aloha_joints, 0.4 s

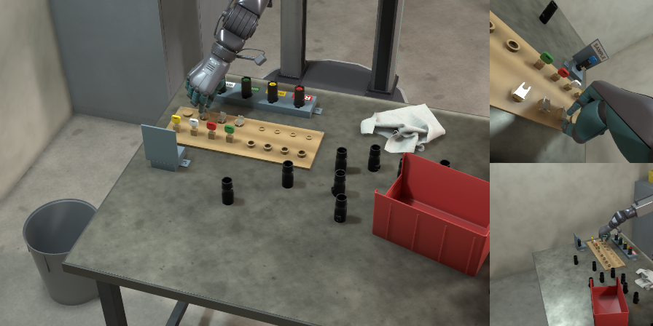R joints 6 75 209 -28 -43 21, 805 -141 29, -8 -25 -96, 95 -30 0, 0, tips 15 33 122, 16 61 122, 6 37 87, -9 31 78, -19 32 71. Torso joints 676. Base. Camera 2237 465 1192, -71 -25 -66, -31 95 -3
[0.109, 1.305, 0.209, -0.492, -0.750, 0.374, 0.00, 0.015, 0.033, 0.122, 0.016, 0.061, 0.122, 0.006, 0.037, 0.087, -0.009, 0.031, 0.078, -0.019, 0.032, 0.071, 0.676, 0.000, 0.000, 0.000]

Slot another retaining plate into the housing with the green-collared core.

[0.131, 1.309, 0.199, -0.391, -0.688, 0.192, 0.01, 0.015, 0.033, 0.123, 0.016, 0.062, 0.122, 0.006, 0.037, 0.087, -0.009, 0.031, 0.078, -0.018, 0.033, 0.071, 0.676, 0.000, 0.000, 0.000]
